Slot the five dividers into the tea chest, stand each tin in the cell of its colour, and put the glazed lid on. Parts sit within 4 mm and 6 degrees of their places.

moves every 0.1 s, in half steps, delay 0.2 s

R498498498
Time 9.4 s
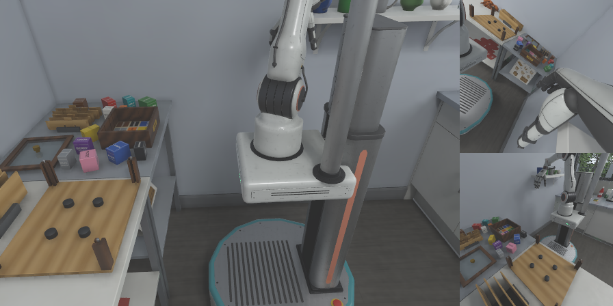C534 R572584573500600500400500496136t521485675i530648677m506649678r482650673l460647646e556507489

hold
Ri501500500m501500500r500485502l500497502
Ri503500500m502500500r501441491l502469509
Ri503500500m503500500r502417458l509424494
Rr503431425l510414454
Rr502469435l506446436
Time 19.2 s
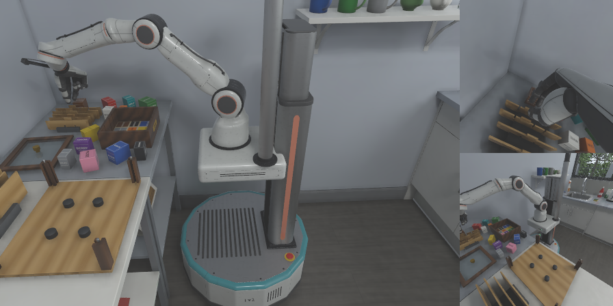C534 R321639582482598506499493600012t522550677i534583678m509583678r485557594l470556584e438558528

hold
R500500502
R499506504502500498500
R499522506
R500546502
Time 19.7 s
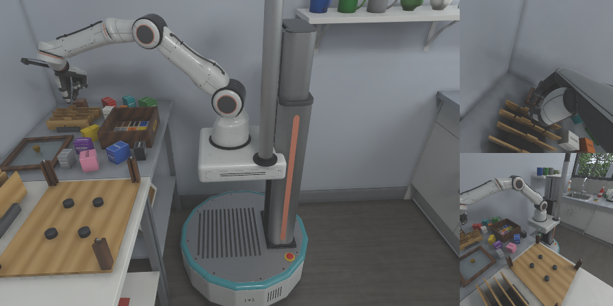C534 R321639582482598506499493600012t522550677i534583678m509583678r485557594l470556584e438558528

R502552500t500506500i500495500m500495500
R502532500
R502506500t500506500i500495500m500495500
R504500499t499505500i500495500m500495500
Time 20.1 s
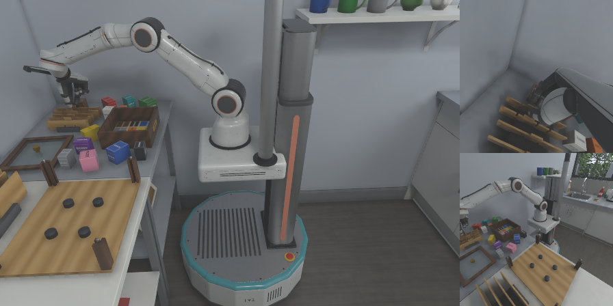C534 R320648583484598507499493600010t522551677i534582678m509582678r485557594l470556584e435561529

Rt499500500i500499500m500495500
Rt500505498i499498499m500498499
Rt501516494i498494497m500495496r500501497l500500497
Rt503525491i498490496m499492495r501500496l501500496
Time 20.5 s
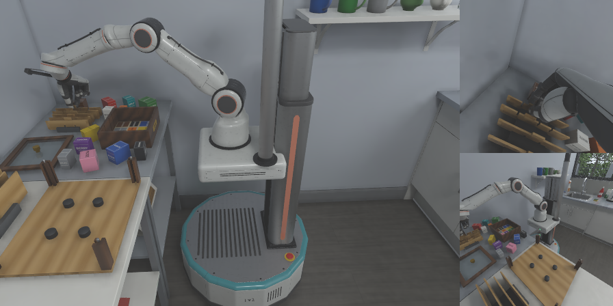C534 R320649583483598507499493600001t521554678i534577679m509577679r485557594l470556584e435561529

R502492500t503526490i498488495m499490494r500500496l501501496
R502480500m499489494r500500496l501501496
R502460500r500500496l501501497
R504434499r500501496l501501497
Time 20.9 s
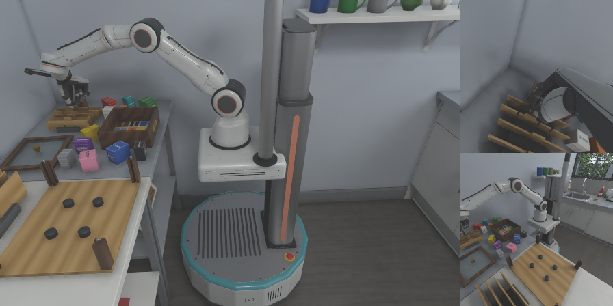C534 R320649583484598507499493600000t522557676i534577678m508577678r486557590l470556581e435561529

R511420495500496500500r500501496l500501497
R523422487500488500500
R540440479500478500500r500501496l500501497
R559464470500470500500
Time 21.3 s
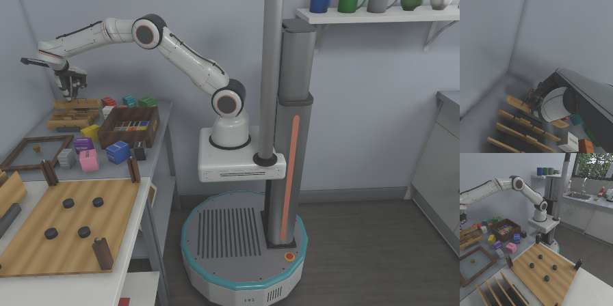C534 R321636583483598507498493600000t522557676i534576678m509577677r486558585l470558577e438557528

R574484462498462500500r500501497l500501497
R585494453498456500500r499502498
R592496450498452500500
R598498447498448498500
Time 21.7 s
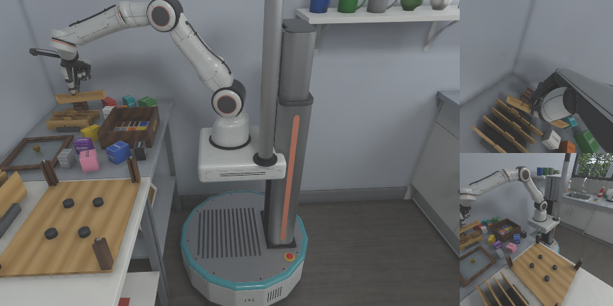C534 R332628576482598503476492597000t522557676i534576678m509577677r486558581l469559573e456542526

R604498445498446498500r500502499
R598500447498448500500
R585498455498454498500
R572500461498460498500
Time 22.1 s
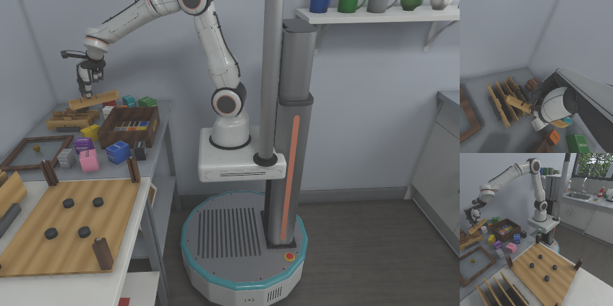C534 R353628564482598496441493580000t522557676i534576678m509577677r486560580l469559572e482530522

R562498464498464498500
R559498468498468498500
R553498471496470499500
R553500471496470499500
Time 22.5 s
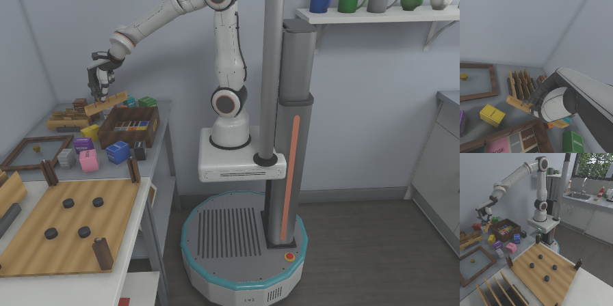C534 R370628554484598491419492558000t522557676i534576678m509577677r486561579l469559572e501527518

R551498469498470498500
R554498467498468498500
R558498464498466498500
R560498464498466498500
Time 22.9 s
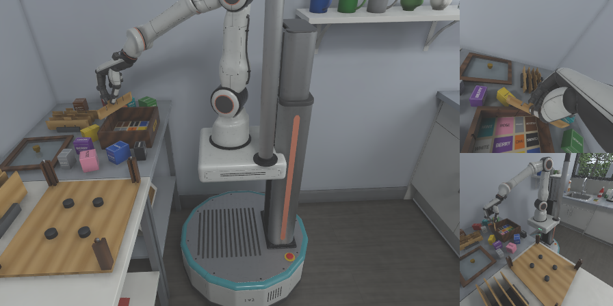C534 R382628548487598488408492539000t522557676i534576678m509577677r486561579l469559572e512527514

R564500462496462499500
R563502460496462499500
R547508470498470498500
R530514480498480498500
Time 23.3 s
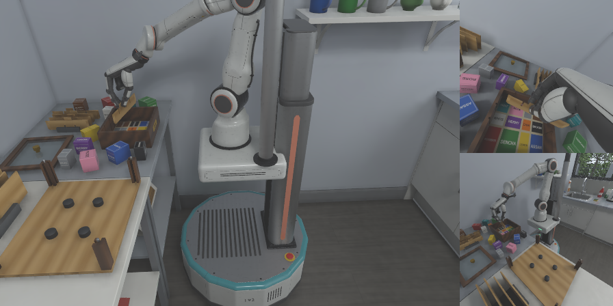C534 R396628540491598485401493514000t522557676i534576678m509577677r486561579l469559572e522529509

R513512490
Rt504524490i496488495m499489495
hold
hold
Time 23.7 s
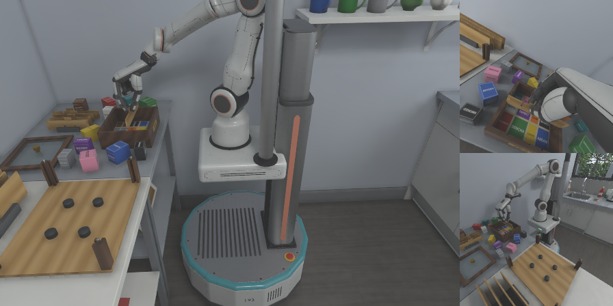C534 R403630535493598484400493498000t522557676i534576678m509577677r486561579l469559572e525530506

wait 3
R500500500
hold
hold
R498500500500498500500
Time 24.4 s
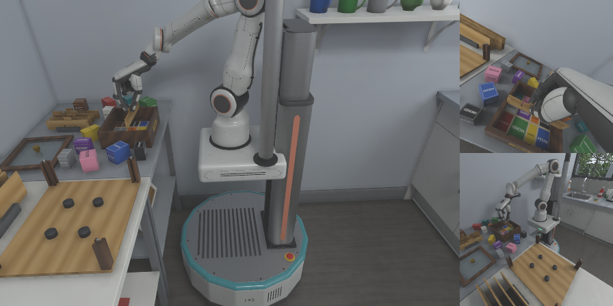C534 R403630535494598483400493498000t521557676i533577678m508577677r486561579l469559572e524530507

R496502499500496500500
hold
R500504500
R500506500
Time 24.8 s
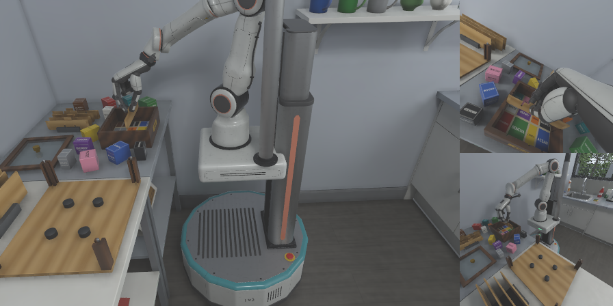C534 R403631534494598483400493496000t521557676i533577678m508577677r486561579l469559572e523530507

R500510500
R500510502
R500510502
R500510500
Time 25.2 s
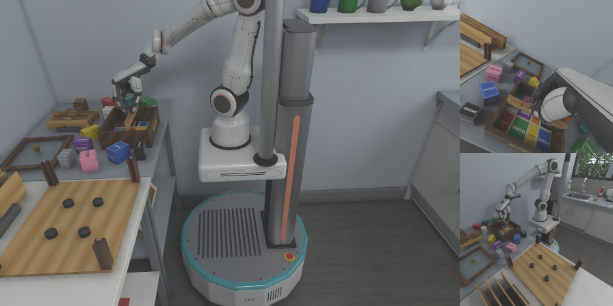C534 R402633534494598483400493496000t521557676i533577678m508577677r486561579l469559572e522529508

R502510500
R502512500
R500512500
R500510500
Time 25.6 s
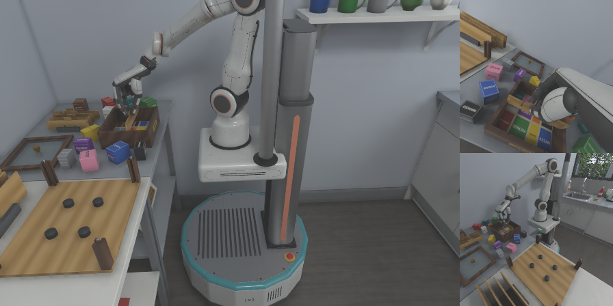C534 R403635535494598483400493496000t521557676i533577678m508577677r486561579l469559572e521529508

R500510500
R500510502
R500510500
R500510500
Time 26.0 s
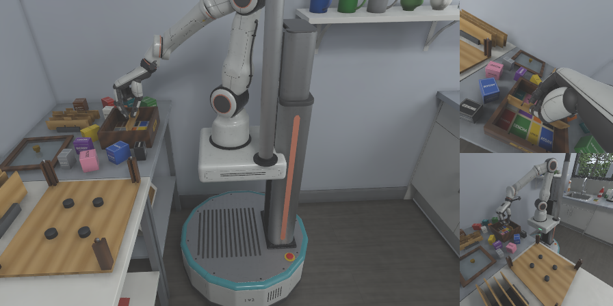C534 R402638534494598483400493496000t521557676i533577678m508577677r486561579l469559572e520529509

R500510500500500498500
R500510500499500496500
R500510500
R500510500
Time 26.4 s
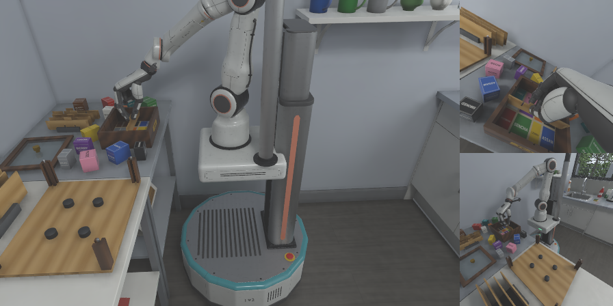C534 R402640535495598483400494496000t521557676i533577678m508577677r486561579l469559572e518528510

R502512500
R502512500
R502512500
R500510500
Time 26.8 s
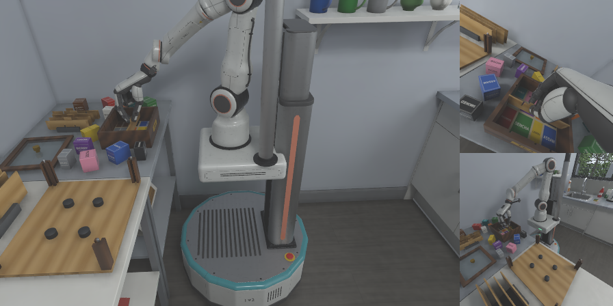C534 R402642534496598483400495496000t521557676i533577678m508577677r486561579l469559572e517528511

R500510500
R502510500
R502512500
R500512500
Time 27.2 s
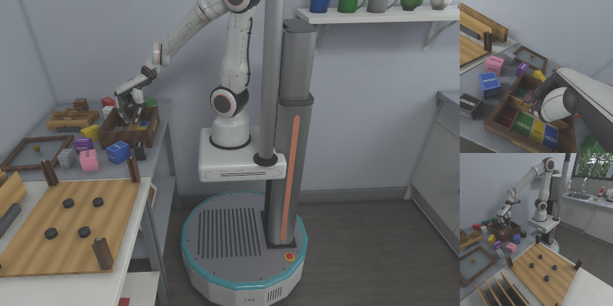C534 R402645534496598482400495496000t521557676i533577678m508577677r486561579l469559572e515528512

R500512500
R502510500
R502506500t502512496i499494498m500495497
R500502500t500499500i500499500m500499500
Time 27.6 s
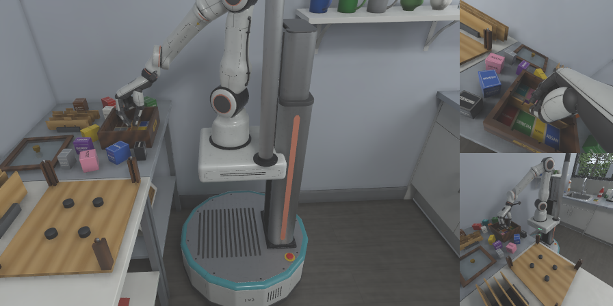C534 R402648534496598482400495496000t521557676i533577678m508577677r486561579l469559572e513528513

R500500500i500501500m500501500
Rt500499500i500502500m500502500
Rt500499500i500502500m500502500
Rt500498500i500503500m500503500
Rt500497500i500503500m500503500
Rt500497500r500499502l500499502
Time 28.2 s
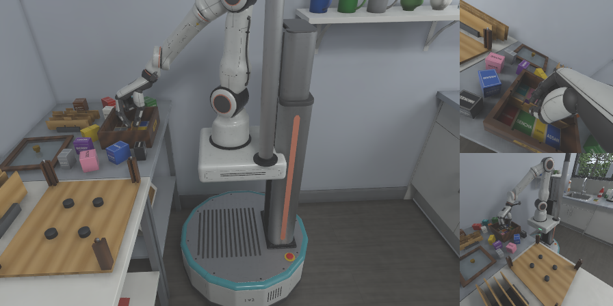C534 R402648534496598482400495496003t521555676i533579678m508579678r486561579l469559572e513528513

R500496500t500497500m500502500r500495505l501496504
R496482502500502500500i500501500r500499507l501497507
R491464505502506500500m501501500r500499505l501499505
R471444514502516500500r499502506l501500503
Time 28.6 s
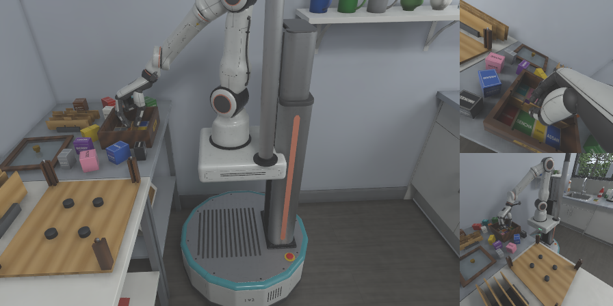C534 R402648534496598482400495496009t521552676i533582678m508582678r486560581l469558573e513528513

R453436524504526499500r499501505l500501504
R445452527504530499500r500500503l500501504
R445476525504530499500r500500502l500500502
R447492525504530501500r500499502l501500502
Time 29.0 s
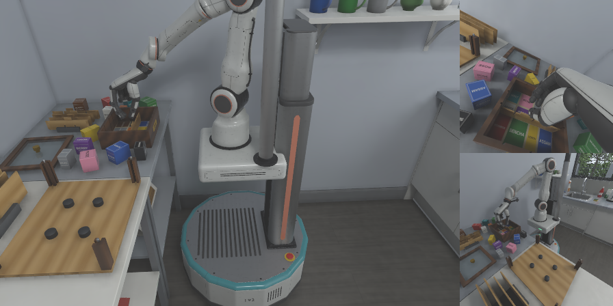C534 R396637538494599485400495508011t521550676i533583678m509583678r485559589l469556580e517528512

R451496524504528501500
R454498522504526501500l501499502
R456500520504526501500r500499501
R458500519504524501500
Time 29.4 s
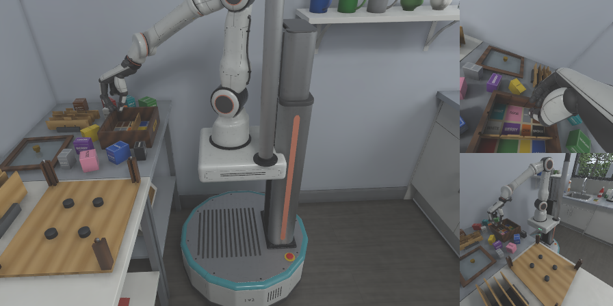C534 R386634543492599488404495527011t521550676i533583678m509583678r486559592l469556583e511527515

R458500519504524499500r500499501
R456502522504526499500
R453502524504528499500
R441500528506534497500
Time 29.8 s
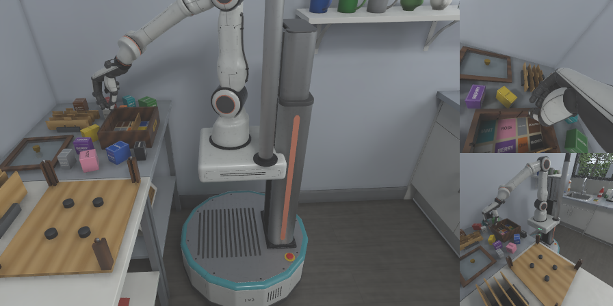C534 R375634548490599492412495547011t521550676i533583678m509583678r486558593l470555585e503527518

R430500535506540497500
R418500541506544497500
R411502544506550497500
R407502544507552495500
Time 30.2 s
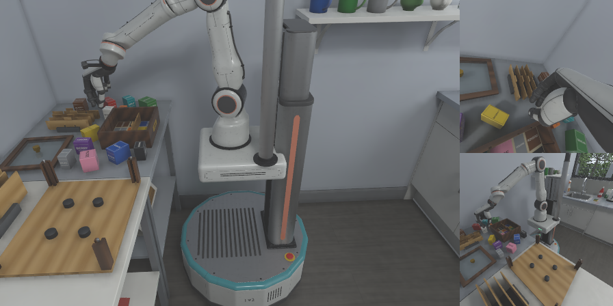C534 R362634554490599497426495568011t521550676i533583678m509583678r486557594l470555585e489528520

R410504542507550495500
R418506541505546495500
R424514536505542495500
R432522533503538496500
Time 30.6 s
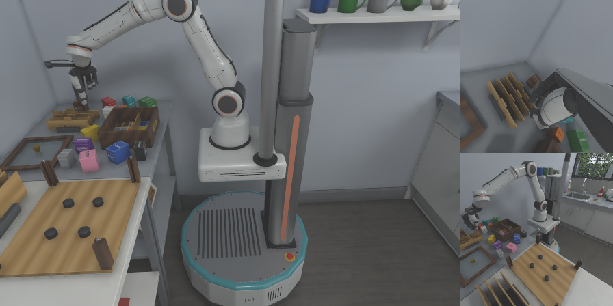C534 R342634564493600503456494590011t521550676i533583678m509583678r486557594l470555585e463537522

R439528530503534496500
R447530527502530498500
R456530522502524498500
R472522516502516498500
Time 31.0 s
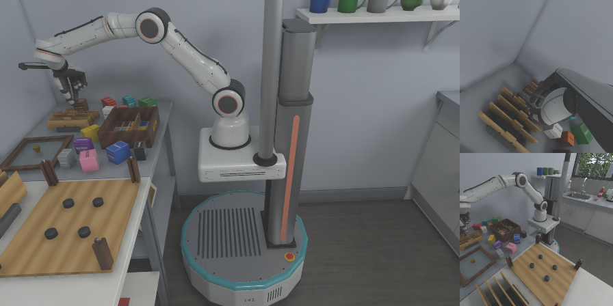C534 R327638572499600506484493599011t521550676i533583678m509583678r486557594l470555585e440555524

R485514508502510500500
R494504503
hold
hold
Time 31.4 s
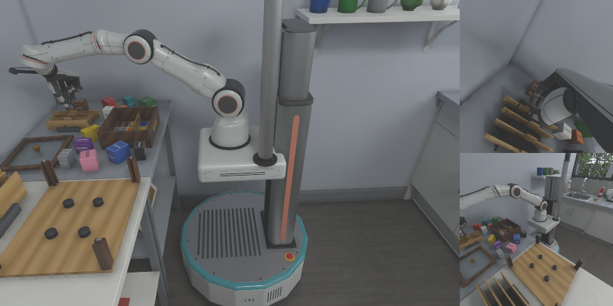C534 R320643575501600507498493600011t521550676i533583678m509583678r486557594l470555585e428570526

hold
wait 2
R504498499
hold
hold
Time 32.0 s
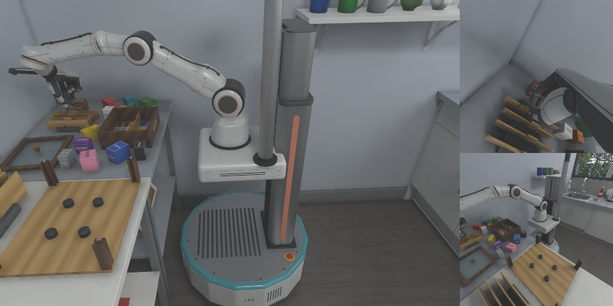C534 R320643575501600508498492600011t521550676i533583678m509583678r486557594l470555585e428571526

hold
R502516502498500500500
R502534502t500502500i500497500m500498500
R502532502t500504500i500495500m500496500
R502512500500500500500t500504500m500495500
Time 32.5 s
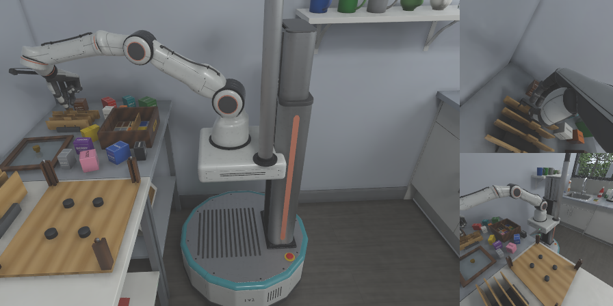C534 R320644575501600507498493600011t521550676i533583678m509583678r486557594l470555585e428571526

Rt500504500i500495500m500495500
Rt500504500i500495500m500495500
R502498500t500499500m500495500
Rt501508497i499496498m499497498r500500499l500500499
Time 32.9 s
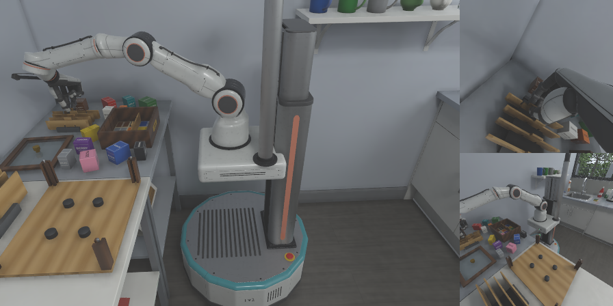C534 R320648575501600507498493600003t521554677i533578678m509578678r486557594l470555585e427572526

Rt502519493i498493496m499494496r500500496l501500496
R502498500t503527490i498491496m499492495
R502492500t503524491i498490496m499491495r500500496l502501496
R502484500i498489496m499490495r500500496l501501496
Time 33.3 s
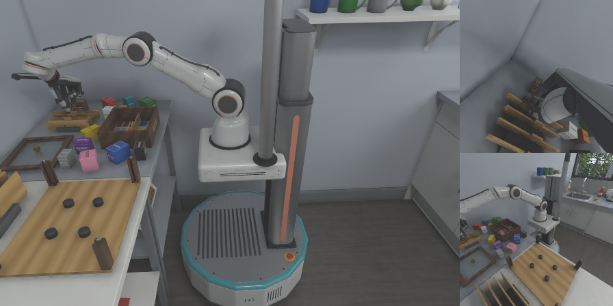C534 R320649575501600507498493600000t521555676i533576678m509576677r486557592l470555583e427572526

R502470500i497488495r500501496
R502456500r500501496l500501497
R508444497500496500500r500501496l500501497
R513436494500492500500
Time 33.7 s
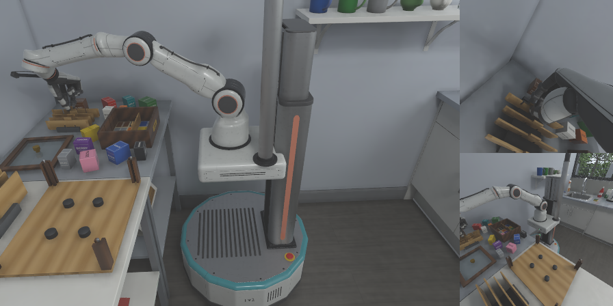C534 R320645575501600507498493600000t521556676i534576678m508576677r486557587l470556578e428571526

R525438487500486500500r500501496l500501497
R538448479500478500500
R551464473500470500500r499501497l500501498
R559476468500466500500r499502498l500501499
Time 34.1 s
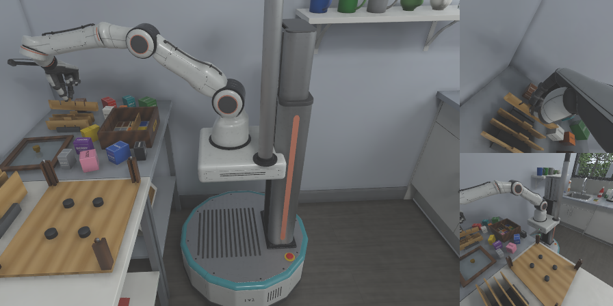C534 R322634574500600507494493600000t521557676i533576678m508576677r486558583l470557575e433563525

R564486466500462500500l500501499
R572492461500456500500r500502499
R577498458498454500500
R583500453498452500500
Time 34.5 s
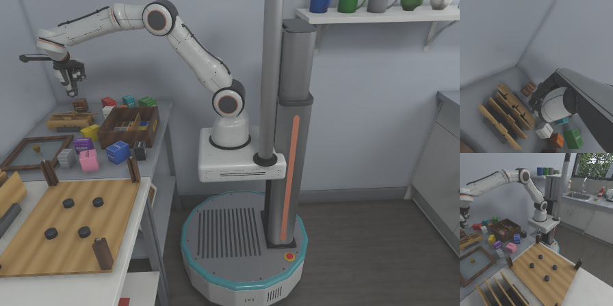C534 R334627567499600507467493594000t521562674i533574677m508573676r485560580l469559573e452544523

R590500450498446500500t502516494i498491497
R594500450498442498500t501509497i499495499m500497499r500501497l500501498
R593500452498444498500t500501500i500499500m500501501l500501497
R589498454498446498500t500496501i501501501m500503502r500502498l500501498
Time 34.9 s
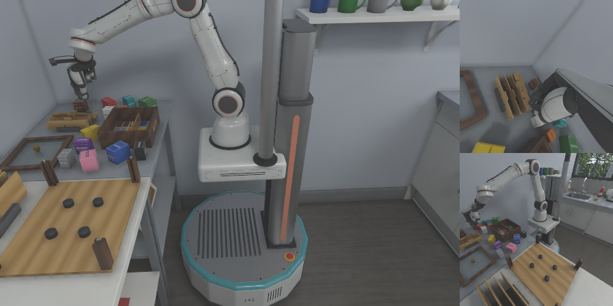C534 R349627558496600507438492578000t521562674i533574677m508573676r486561579l469559572e478531520

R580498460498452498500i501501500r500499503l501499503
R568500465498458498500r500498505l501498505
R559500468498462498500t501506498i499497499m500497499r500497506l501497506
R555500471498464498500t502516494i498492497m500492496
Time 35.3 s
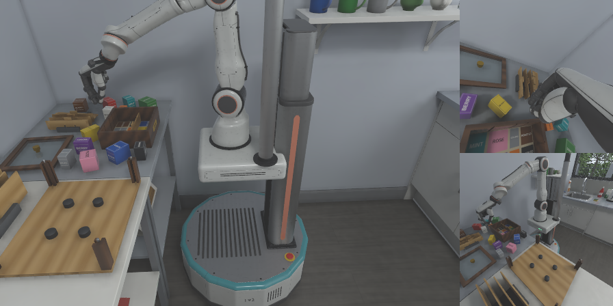C534 R370627546494600505410492542000t521559675i534575678m508575677r486562578l468560570e501527518

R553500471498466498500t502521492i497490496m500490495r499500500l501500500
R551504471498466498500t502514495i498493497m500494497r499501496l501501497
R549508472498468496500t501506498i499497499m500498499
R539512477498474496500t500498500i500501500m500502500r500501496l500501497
